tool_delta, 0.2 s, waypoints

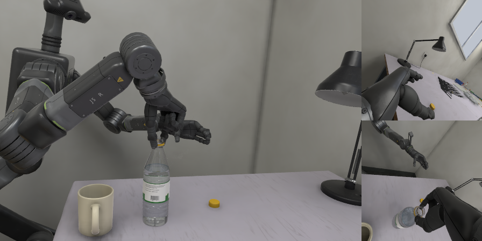R -38 196 683, 0 100 0, 50 0 87, 11, tips 15 28 124, 16 62 125, 7 45 63, -10 43 56, -22 42 51. L 57 264 998, 16 21 -97, -97 21 -12, 88, tips 15 5 124, 21 -96 127, 4 -99 126, -12 -99 122, -28 -99 105. Camera 407, 1 21 98, 100 -6 0

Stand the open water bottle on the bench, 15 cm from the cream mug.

R500500508500500500489t502519494i503481493m500500500r500500500l500500500 L500500500500500500501i500495498m500500500r500501500l501499500
